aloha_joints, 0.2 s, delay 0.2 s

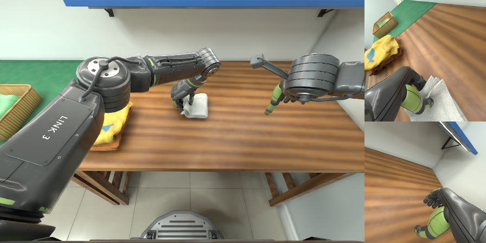R joints 121 60 -118 130 -121 90 -70, 448 -290 136, 13 -1 -99, 76 -64 10, 61, tips 15 9 124, 21 85 125, 4 85 125, -13 85 122, -28 87 109. L joints 91 -8 -107 50 81 -96 143, 569 -11 20, 8 -18 -98, -12 -98 17, 16, tips 15 -22 125, 21 -55 126, 3 -52 127, -13 -48 122, -28 -50 109. Torso joints 305. Base. Head 0 52. Camera 97 -2 487, 62 0 -78, 0 -100 0
[1.595, -0.146, -1.862, 0.869, 1.418, -1.680, 2.500, 0.17, 0.015, -0.022, 0.125, 0.021, -0.055, 0.126, 0.003, -0.052, 0.127, -0.013, -0.048, 0.122, -0.028, -0.050, 0.109, 2.115, 1.049, -2.063, 2.267, -2.113, 1.563, -1.221, 0.63, 0.015, 0.009, 0.124, 0.021, 0.085, 0.125, 0.004, 0.085, 0.125, -0.013, 0.085, 0.122, -0.028, 0.087, 0.109, 0.305, 0.000, 0.000, 0.000, -0.001, 0.899]

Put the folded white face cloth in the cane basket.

[1.591, -0.150, -1.865, 0.863, 1.418, -1.679, 2.499, 0.00, 0.021, -0.071, 0.104, 0.018, -0.027, 0.113, 0.005, -0.038, 0.119, -0.012, -0.046, 0.122, -0.028, -0.049, 0.109, 2.115, 1.048, -2.063, 2.266, -2.113, 1.563, -1.221, 0.63, 0.015, 0.009, 0.124, 0.021, 0.085, 0.125, 0.004, 0.085, 0.125, -0.013, 0.084, 0.122, -0.028, 0.086, 0.109, 0.305, 0.000, 0.000, 0.000, 0.001, 0.899]
